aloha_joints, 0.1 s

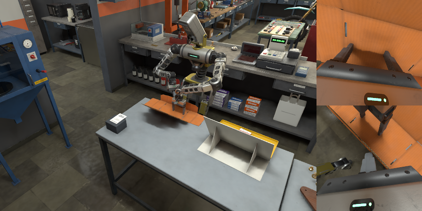R joints 19 35 -55 130 28 -73 4, 330 -31 862, 35 46 -81, 87 -48 10, 0. L joints 74 24 -102 91 74 -73 75, 421 70 815, 0 0 -100, 5 -100 0, 90. Torso joints 443. Base. Camera 1669 894 1883, -63 -53 -56, -63 78 -3
[1.285, 0.411, -1.774, 1.593, 1.288, -1.267, 1.305, 0.82, 0.323, 0.615, -0.957, 2.273, 0.493, -1.276, 0.076, 0.00, 0.443, 0.000, 0.000, 0.000]

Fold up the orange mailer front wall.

[1.266, 0.408, -1.785, 1.573, 1.281, -1.250, 1.284, 0.82, 0.361, 0.573, -0.902, 2.168, 0.557, -1.252, 0.096, 0.00, 0.443, 0.000, 0.000, 0.000]
